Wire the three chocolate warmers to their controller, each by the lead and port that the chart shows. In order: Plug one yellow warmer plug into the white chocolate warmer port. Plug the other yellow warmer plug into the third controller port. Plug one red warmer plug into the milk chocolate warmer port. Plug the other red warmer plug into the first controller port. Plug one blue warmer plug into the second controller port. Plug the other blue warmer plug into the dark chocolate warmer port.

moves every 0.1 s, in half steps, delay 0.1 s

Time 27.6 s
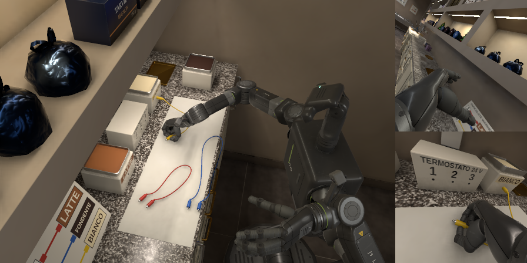C545 R478788521478595477427500568002t518534605i518558607m506544572r490540564l479539557e567750566 L532663346406516532534520592096t515512623i521394624m504394625r487393622l472396602e621714308

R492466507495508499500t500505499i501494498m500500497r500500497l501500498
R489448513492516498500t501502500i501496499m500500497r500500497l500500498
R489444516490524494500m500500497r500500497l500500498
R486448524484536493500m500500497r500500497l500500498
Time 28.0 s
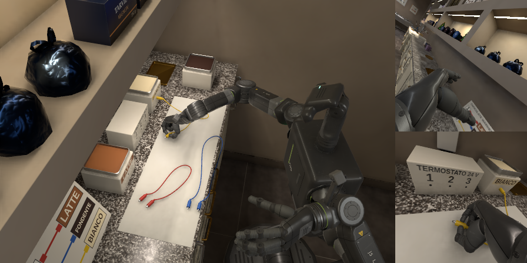C545 R476780523478594474434505575002t518534606i519557608m507544568r490540560l479539555e565748565 L532663346406516532534520592096t515512623i521394624m504394625r487393622l472396602e621714308

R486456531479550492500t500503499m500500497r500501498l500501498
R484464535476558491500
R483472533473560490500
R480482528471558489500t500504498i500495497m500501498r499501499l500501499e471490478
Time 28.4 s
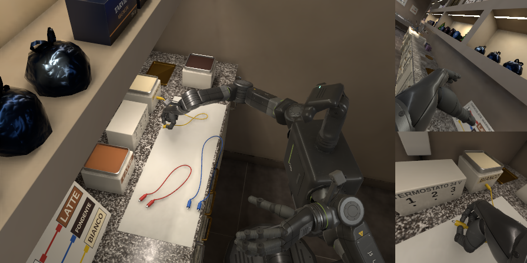C545 R473773528473591469461519590002t518534606i519558608m507544565r491541558l479540553e559747561 L532663346406516532534520592096t515512623i521394624m504394625r487393622l472396602e621714308

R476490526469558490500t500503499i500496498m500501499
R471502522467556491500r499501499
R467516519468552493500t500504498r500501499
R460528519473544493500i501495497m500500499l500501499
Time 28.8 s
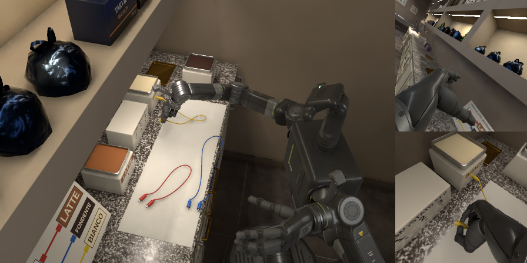C545 R467772533464584460504544590002t518534606i518558608m507545564r490542557l478541552e553746555 L532663346406516532534520592096t515512623i521394624m504394625r487393622l472396602e621714308

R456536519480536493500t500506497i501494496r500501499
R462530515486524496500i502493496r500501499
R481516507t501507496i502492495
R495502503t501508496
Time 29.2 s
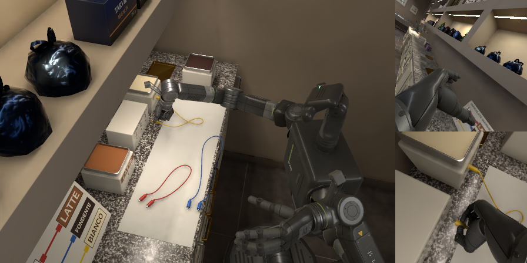C545 R459778536460581458521553582002t518534606i519557608m507545563r490543556l478542551e548747549 L532663346406516532534520592096t515512623i521394624m504394625r487393622l472396602e621714308

Rt500505498i500494497
Rt500503499i500496498
hold
Rm500500501
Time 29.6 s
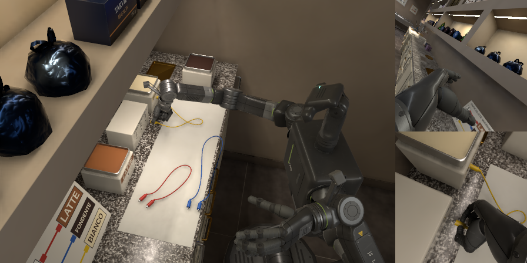C545 R459778536459581458521553582002t518534606i518557608m507545563r490543556l478542551e548747549 L532663346406516532534520592096t515512623i521394624m504394625r487393622l472396602e621714308

R497500502501498502500r500500501l501499501
R488500507501494506500
R482500508501492506500
R482500508
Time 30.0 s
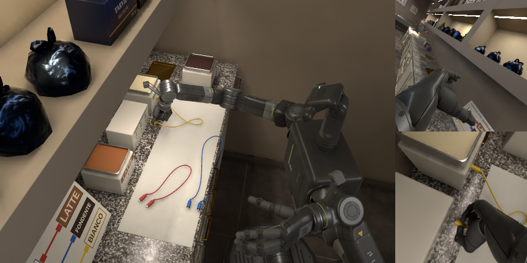C545 R457778537459581457517553583002t518534606i519557608m507545564r490543557l479541552e548747549 L532663346406516532534520592096t515512623i521394624m504394625r487393622l472396602e621714308

R484498505
R488498503
R491498501
hold
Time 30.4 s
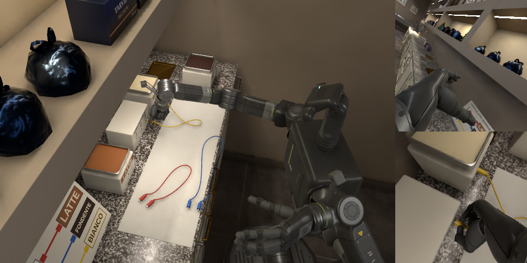C545 R455778537459580457516553584002t517534606i519558608m507545564r490543557l479541552e546746547 L532663346406516532534520592096t515512623i521394624m504394625r487393622l472396602e621714308

Rt501504498i501495497r500500499
Rt501505498i501494497m500500499l500501499
Rt501506497i501493496
Rt502508496i502491495
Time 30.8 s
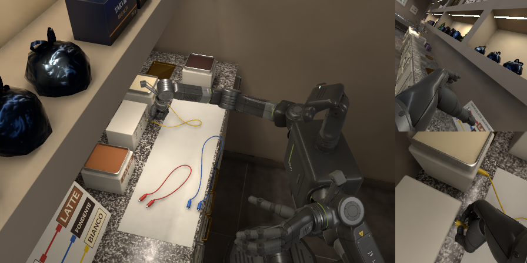C545 R455778537459580457516552584002t517534606i518558608m507545564r490542557l479541552e546746547 L532663346406516532534520592096t515512623i521394624m504394625r487393622l472396602e621714308

R497500502499502498500t503513493i503487492
R494500501500506496500t503514492i503486491
R491500501500510496500t503516492i503485491
R488500500499510494500
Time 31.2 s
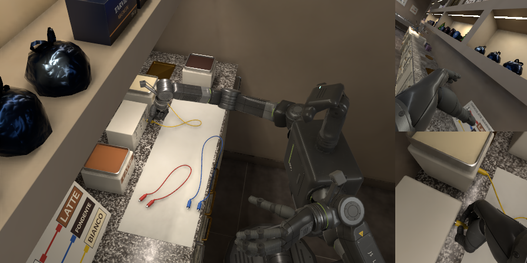C545 R454778537459581458519552583002t517534606i518557608m507545563r490543557l478542551e544746545 L532663346406516532534520592096t515512623i521394624m504394625r487393622l472396602e621714308

R486498504499510494500
R483498503499510494500
R483498503
R484500505
